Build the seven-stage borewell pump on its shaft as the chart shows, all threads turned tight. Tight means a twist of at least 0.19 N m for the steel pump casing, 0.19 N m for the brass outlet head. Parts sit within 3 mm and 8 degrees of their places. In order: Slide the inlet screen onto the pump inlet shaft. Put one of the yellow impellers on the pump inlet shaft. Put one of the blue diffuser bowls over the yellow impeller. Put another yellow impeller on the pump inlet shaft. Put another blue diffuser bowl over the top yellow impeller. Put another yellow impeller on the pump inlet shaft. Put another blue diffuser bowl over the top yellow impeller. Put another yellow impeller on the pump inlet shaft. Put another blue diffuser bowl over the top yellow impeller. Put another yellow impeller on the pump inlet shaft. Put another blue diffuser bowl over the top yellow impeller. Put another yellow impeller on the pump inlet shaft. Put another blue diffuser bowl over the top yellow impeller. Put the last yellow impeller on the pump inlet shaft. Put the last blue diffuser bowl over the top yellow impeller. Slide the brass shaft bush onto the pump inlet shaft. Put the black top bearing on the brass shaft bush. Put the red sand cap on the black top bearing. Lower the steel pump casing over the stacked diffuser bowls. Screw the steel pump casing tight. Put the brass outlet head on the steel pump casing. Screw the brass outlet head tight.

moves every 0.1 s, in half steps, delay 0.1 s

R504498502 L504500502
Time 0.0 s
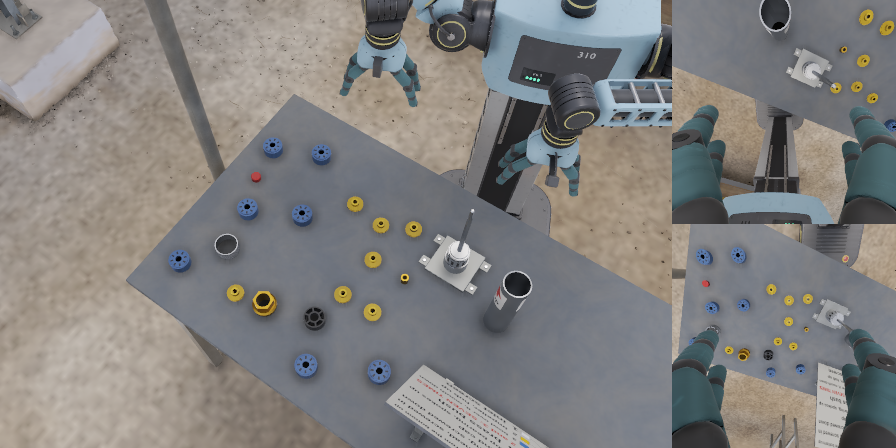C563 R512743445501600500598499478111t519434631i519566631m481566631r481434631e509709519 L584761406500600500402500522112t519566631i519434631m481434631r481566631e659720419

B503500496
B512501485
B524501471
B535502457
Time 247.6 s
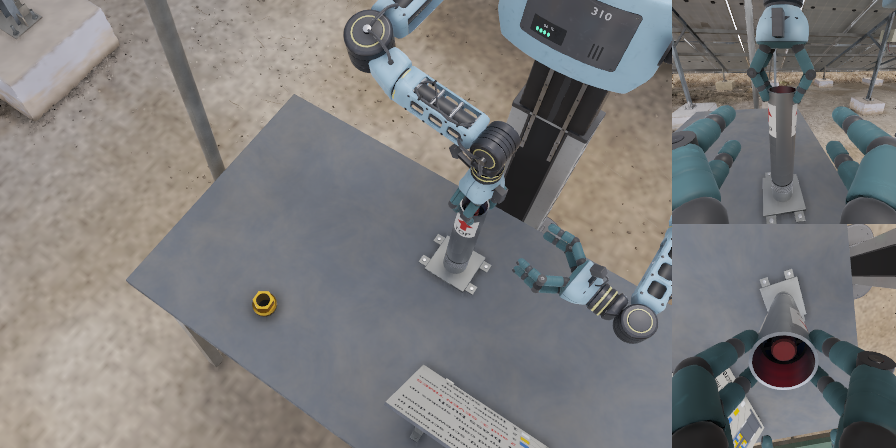C563 R561795409500600500585500553042t519470630i519529631m481529631r481471631e507731464 L588794383428500569569500572085t518550631i519449631m481449631r481550631e668773407

R500500504500630500500r500521494
R500500504500630500500i500480494m500480494e502516506
R499498506500630500500
R500500504500630500500
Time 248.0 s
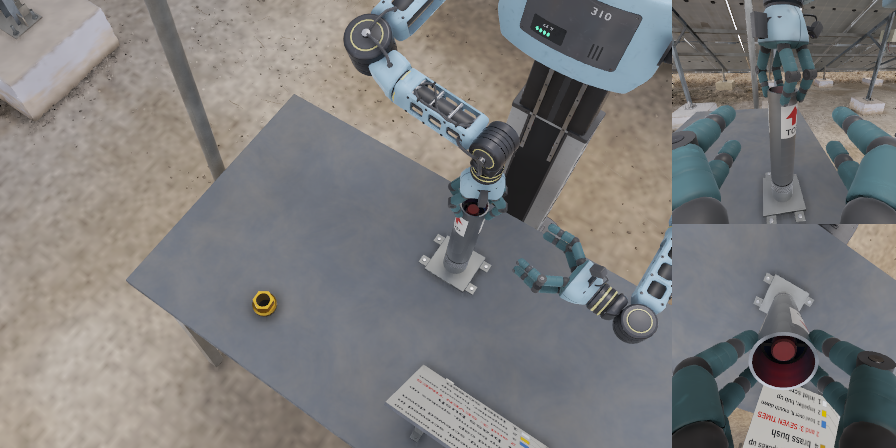C563 R560795409500600500598500479042t519470630i519529631m481529631r481470631e508735465 L588794383428500569569500572085t518550631i519449631m481449631r481550631e668773407

R500500504500630500500
R500500504500630500500
R500498504500630500500
R500498504500628500500
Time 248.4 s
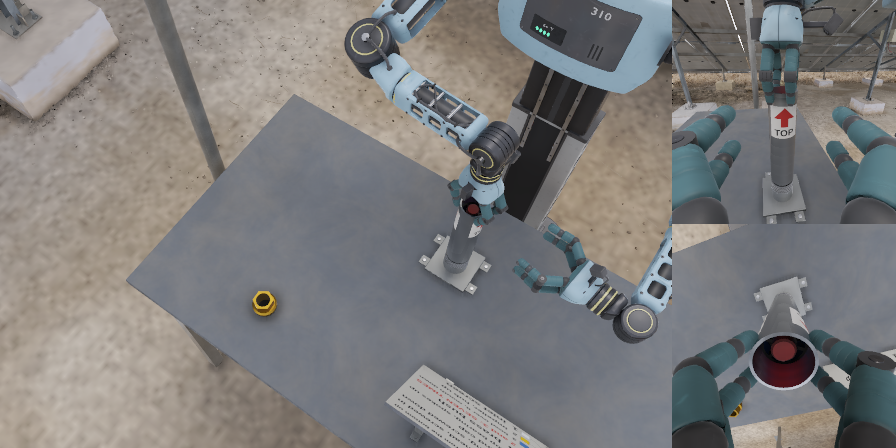C563 R560795409500600500554500416042t519470630i519529631m481529631r481471631e509738466 L588794383428500569569500572085t518550631i519449631m481449631r481550631e668773407

R500500504500628500500e507522507
R500500504500630500500
R500500504500630500500
R500498504500630500500
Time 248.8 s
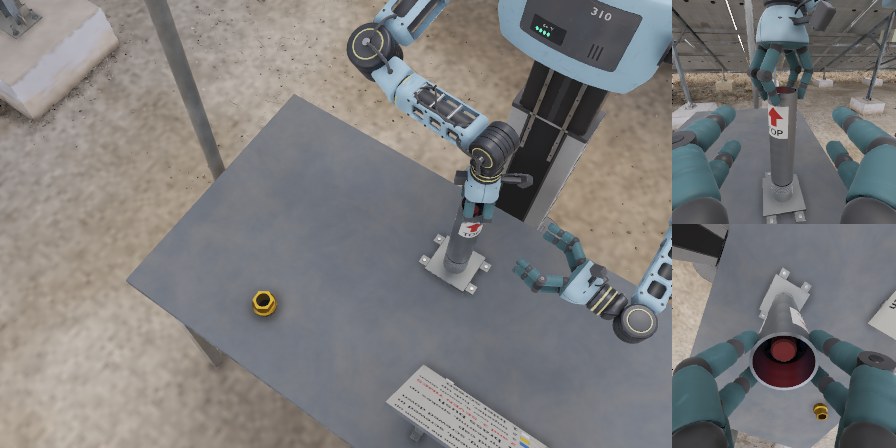C563 R560795409500600500480500402042t519470630i519529631m481529631r481471631e510743468 L588794383428500569569500572085t518550631i519449631m481449631r481550631e668773407

R500498504500630500500
R500500504498630501500
R500500504498630501500e517528508
R500500504500630500500
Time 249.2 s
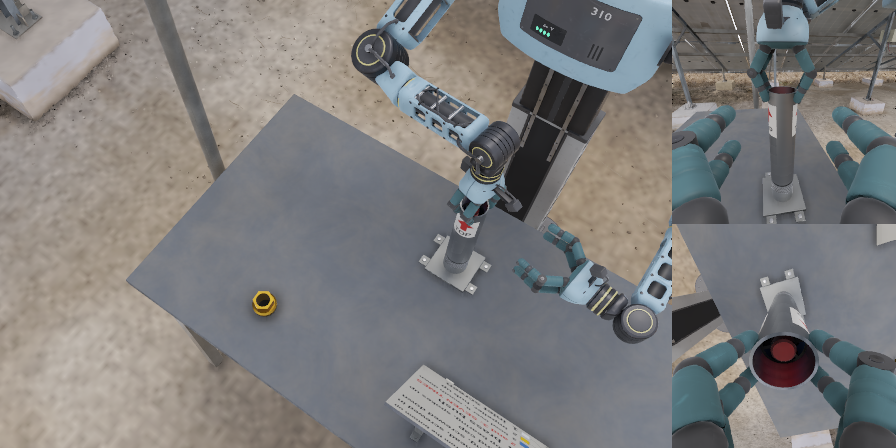C563 R560795409500600500417500444042t519470630i519529631m481529631r481471631e513748469 L588794383428500569569500572085t518550631i519449631m481449631r481550631e668773407

R500498504500630500500
R499498503500630500500
R499500503500626500500e523530507
R500500504498612501500
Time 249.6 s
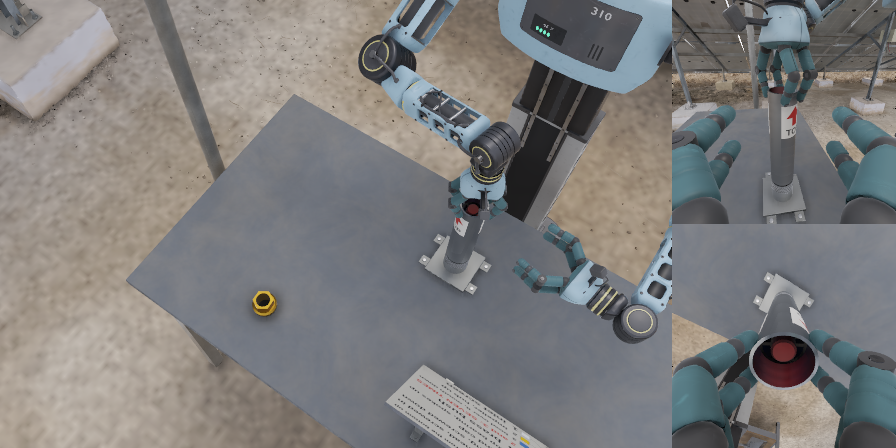C563 R560795409500600500400500509042t519470630i519529631m481529631r481471631e517754471 L588794383428500569569500572085t518550631i519449631m481449631r481550631e668773407

R500500504498590501500
R499498503500556500500
R499498503500528500500t500513497i500478494m500479494r500522494
hold
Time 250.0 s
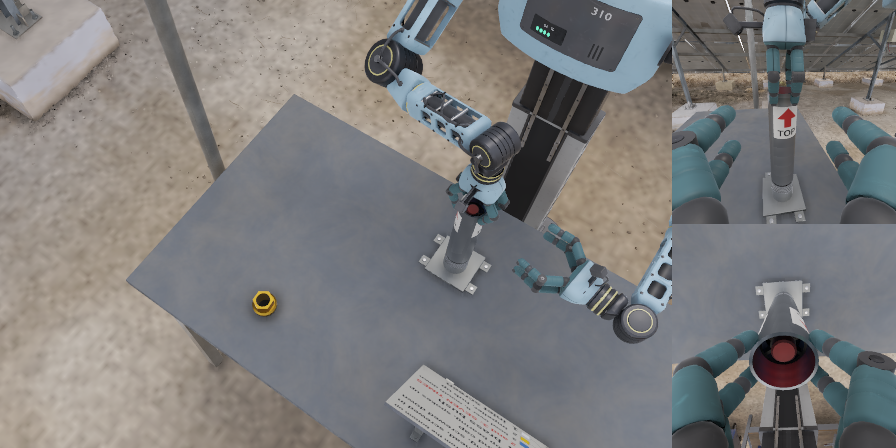C563 R560795409500600500423500563042t519470630i519529631m481529631r481471631e520758472 L588794383428500569569500572085t518550631i519449631m481449631r481550631e668773407

hold
hold
R499498503500496500500t500510498i500484496m500484496r500516496
R499498503500492500500t500503499i500494499m500494499r500506499
R499498503500480500500t500499500i500501500m500501500r500499500
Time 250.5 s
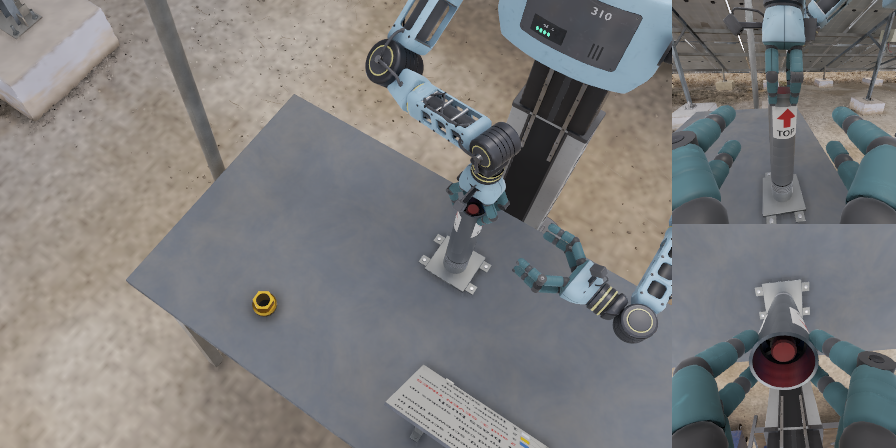C563 R560795410500600500424499565042t519470630i519529631m481529631r481471631e520758472 L588794383428500569569500572085t518550631i519449631m481449631r481550631e668773407

R499500503500464500500t500497500i500503500m500503500r500497500
R499500503500430500500t500495500i500505500m500505500r500495500
R499500503500400500500t499493500i500507500m500508500r500493500e474470493
R499498503500380500500
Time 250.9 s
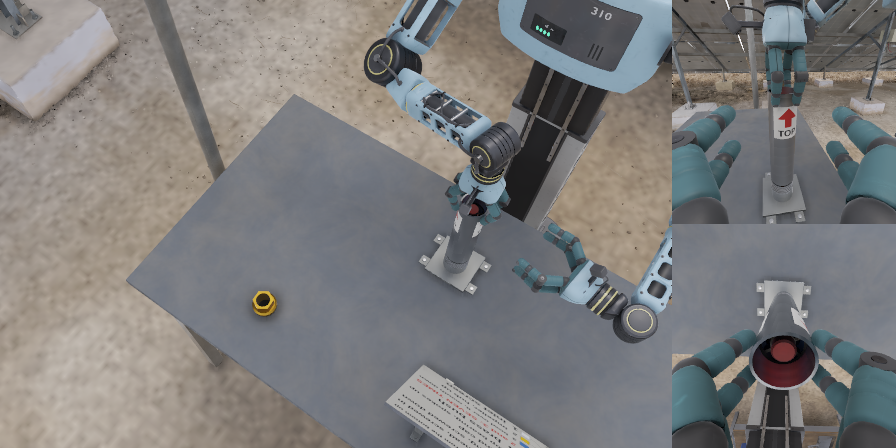C563 R560795410500600501412499548049t519467630i519533631m481532631r481467631e519757472 L588794383428500569569500572085t518550631i519449631m481449631r481550631e668773407

R500498504500374500500i500504500m500504500r500497500
R500498504499372498500t500499501i500501500
R500498504499370498500
R499498503500370500500
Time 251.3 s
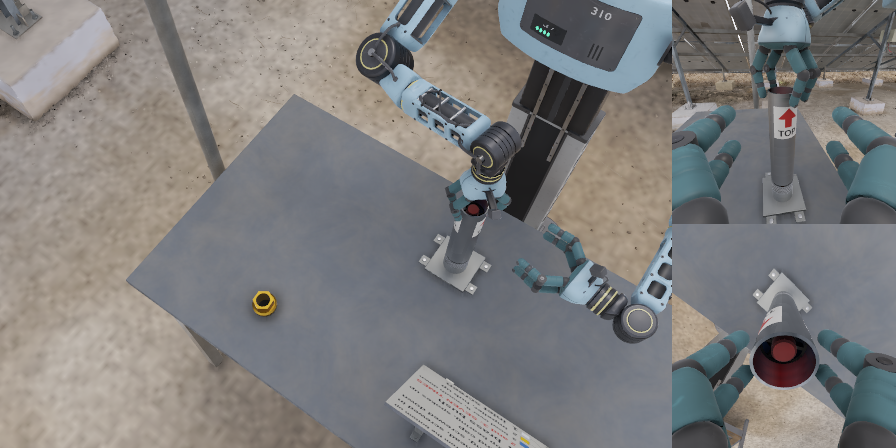C563 R561795410499600500403499476059t519462631i519538631m481538631r481463631e515751470 L588794383428500569569500572085t518550631i519449631m481449631r481550631e668773407

R499500503500370500500e481464488
R499500503500372500500
R499498503502372499500
R499498503502372499500
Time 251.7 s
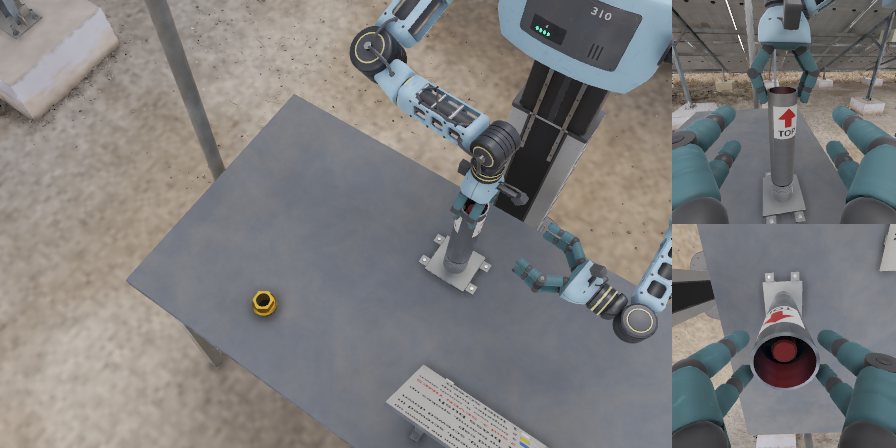C563 R561795410500600499448499415059t519462631i519538631m481538631r481463631e511746468 L588794383428500569569500572085t518550631i519449631m481449631r481550631e668773407

R499498503500370500500
R499500503500370500500
R499498503500370500500
R499498503500372500500e492470491
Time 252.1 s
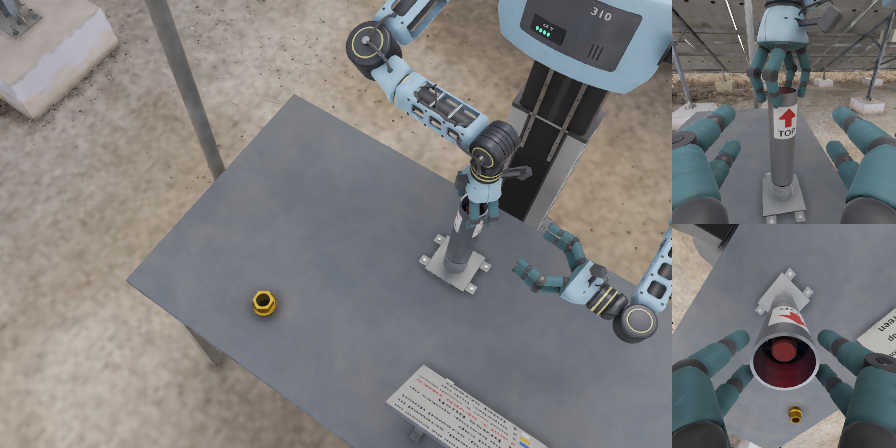C563 R560795410500600500522500402059t519462631i519538631m481538631r481463631e509741467 L588794383428500569569500572085t518550631i519449631m481449631r481550631e668773407

R499498503500372500500
R499498503500370500500
R499500503500370500500
R500500504500370500500
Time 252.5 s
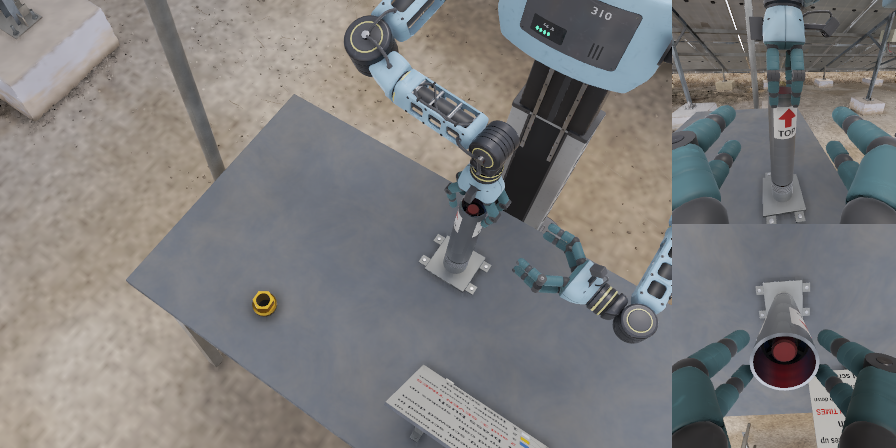C563 R560795410500600500578500438059t519462631i519538631m481538631r481463631e508736466 L588794383428500569569500572085t518550631i519449631m481449631r481550631e668773407

R501500502500372500500
R500498504500370500500
R501498502500370500500
R499498503500370500500e498474489
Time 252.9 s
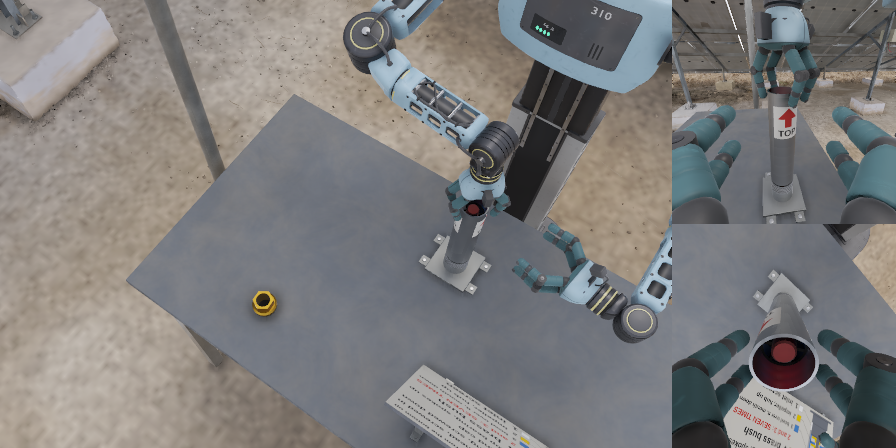C563 R560795410501600500598499520059t519462631i519538631m481538631r481463631e507733465 L588794383428500569569500572085t518550631i519449631m481449631r481550631e668773407

R499500503500372500500
R499498503500372500500
R499498503500370500500
R500498504498370501500
